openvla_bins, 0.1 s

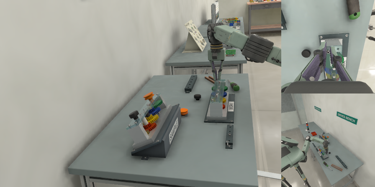R 408 -92 1548, 11 94 32, 92 2 -39, 9. Base. Camera 568, -11 -94 -32

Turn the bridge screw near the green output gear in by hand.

128 128 128 130 144 133 1 128 128 128
